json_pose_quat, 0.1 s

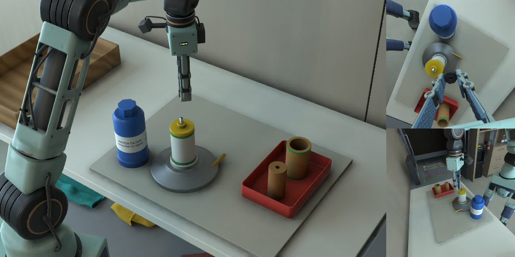R 514 -148 227, 0 0 -100, 92 38 0, 29. Base. Camera -664 -538 1116, 74 23 -63, 27 -96 -4
{"arm": {"position": [0.514, -0.148, 0.227], "rotation": [0.000, -0.555, -0.832, -0.001], "gripper": 0.029}, "base": [0.000, 0.000, 0.000]}

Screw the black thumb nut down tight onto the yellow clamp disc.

{"arm": {"position": [0.477, -0.151, 0.234], "rotation": [0.005, -0.333, -0.943, -0.002], "gripper": 0.000}}
